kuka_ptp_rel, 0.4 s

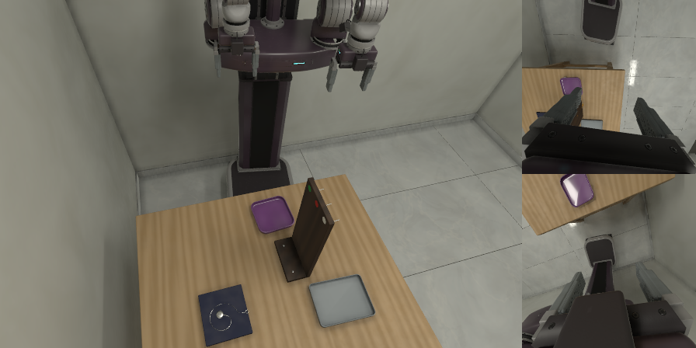R joints -6 -5 8 129 0 48 6, 310 -160 422, 0 0 -100, 0 -100 0, 94. L joints -5 9 4 118 0 49 5, 381 158 414, 0 0 -100, 0 100 0, 94. Torso joints 862. Base. Camera 1132 -211 973, -61 11 -78, 11 99 5

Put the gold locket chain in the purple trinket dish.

R: PTP_REL {A1 0.39, A2 -0.19, A3 0.01, A4 0.20, A5 0.10, A6 -0.07, A7 -0.45}
L: PTP_REL {A1 -0.34, A2 -0.15, A3 -0.01, A4 0.11, A5 -0.11, A6 0.02, A7 0.41}
SET_base({forward 36.9, left 102.2, turn_left -8.97})
